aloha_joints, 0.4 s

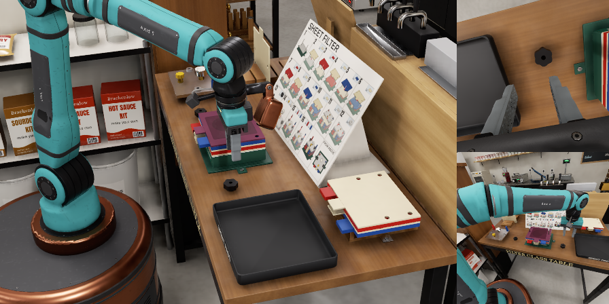R joints 57 3 100 0 76 -47, 402 -523 125, 1 0 -100, 18 98 0, 41. Camera -73 -1692 897, 31 79 -52, 92 -39 -4
[0.994, 0.051, 1.749, 0.005, 1.332, -0.817, 0.38]

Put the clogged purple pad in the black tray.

[0.887, -0.104, 1.927, 0.005, 1.313, -0.710, 0.38]
